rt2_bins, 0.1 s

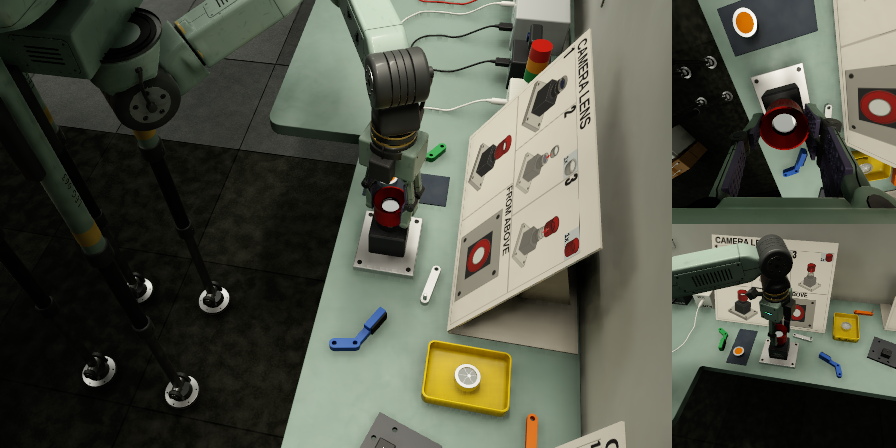R 664 -107 113, 0 0 -100, 96 -28 0, 50. Base. Camera 735 -716 866, -15 59 -80, 98 20 -4

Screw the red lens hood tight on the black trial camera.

0 128 128 128 128 127 87 171 128 128 128
